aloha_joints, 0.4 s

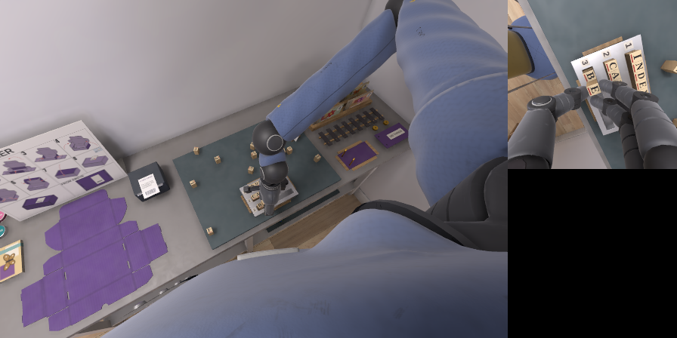R joints 82 36 -129 134 -59 -36 -166, 408 -176 73, 5 2 -100, 97 -25 4, 7, tips 0 -16 176, 15 19 178, -15 7 177. Torso joints 899. Head -19 60. Camera 119 -27 897, 46 -16 -87, -33 -95 0
[1.434, 0.636, -2.251, 2.333, -1.027, -0.637, -2.890, 0.05, 0.000, -0.016, 0.176, 0.015, 0.019, 0.178, -0.015, 0.007, 0.177, 0.899, -0.331, 1.055]

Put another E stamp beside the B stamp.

[1.432, 0.635, -2.250, 2.329, -1.024, -0.636, -2.894, 0.00, 0.000, -0.013, 0.175, 0.015, 0.013, 0.176, -0.015, 0.008, 0.177, 0.899, -0.331, 1.052]
